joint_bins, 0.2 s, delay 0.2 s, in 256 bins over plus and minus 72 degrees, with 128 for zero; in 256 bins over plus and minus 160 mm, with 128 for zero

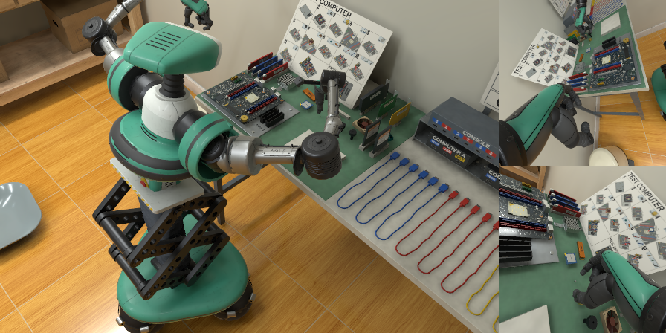R joints 135 61 -114 106 109 -51 -7, 554 -173 927, 0 1 -100, 67 75 1, 20, tips 14 22 124, 16 71 126, 6 43 74, -10 40 66, -21 39 60. L joints 134 89 -92 103 122 -88 -38, 443 362 1025, 0 0 -100, -50 86 0, 22, tips 17 -21 106, 17 -72 108, 6 -44 74, -10 -41 66, -21 -39 59. Torso joints 146. Base. Camera -420 -956 1964, 43 52 -74, 76 -65 -1

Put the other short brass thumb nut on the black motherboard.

124 129 128 126 128 130 125 53 128 128 128 128 128 128 128 128 128 128 128 128 128 128 128 128 128 128 128 128 128 128 59 128 128 128 128 128 128 128 128 128 128 128 128 128 128 128 128 128 128 128
